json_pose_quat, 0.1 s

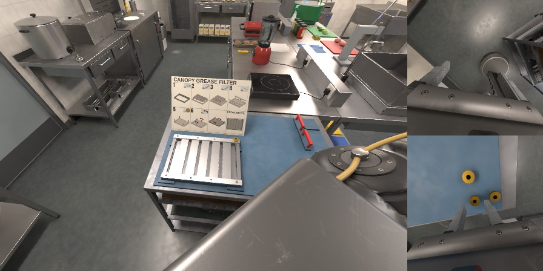R 13 -680 63, 0 0 -100, -66 -75 0, 42. L 418 475 325, 0 0 -100, 0 -100 0, 110. Base. Head -35 48. Camera 115 -45 700, 55 -38 -74, -57 -82 0
{"right": {"position": [0.013, -0.680, 0.063], "rotation": [0.000, 0.936, -0.351, 0.000], "gripper": 0.042}, "left": {"position": [0.418, 0.475, 0.325], "rotation": [0.000, 1.000, -0.002, 0.000], "gripper": 0.110}, "base": [0.000, 0.000, 0.000], "head": [-0.611, 0.837]}

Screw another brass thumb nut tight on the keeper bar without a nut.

{"right": {"position": [0.013, -0.680, 0.060]}, "left": {"rotation": [0.000, 1.000, -0.002, 0.001]}}
